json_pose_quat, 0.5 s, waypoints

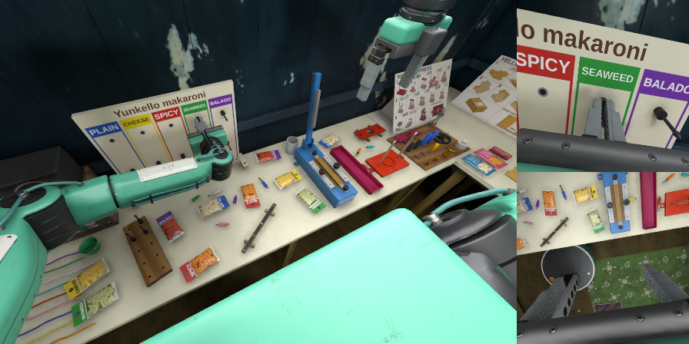R 393 -442 520, 0 0 -100, 1 -100 0, 110. L 735 -97 304, 100 0 0, 0 -100 1, 5. Base. Camera 134 -23 746, 57 -28 -78, -43 -90 1
{"right": {"position": [0.393, -0.442, 0.520], "rotation": [0.001, 1.000, 0.004, -0.001], "gripper": 0.110}, "left": {"position": [0.735, -0.097, 0.304], "rotation": [0.003, 0.708, 0.001, 0.707], "gripper": 0.005}, "base": [0.000, 0.000, 0.000]}

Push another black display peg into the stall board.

{"right": {"position": [0.395, -0.443, 0.519], "rotation": [0.001, 1.000, 0.004, -0.002]}, "left": {"position": [0.737, -0.097, 0.304], "rotation": [0.001, 0.707, -0.002, 0.708], "gripper": 0.026}}
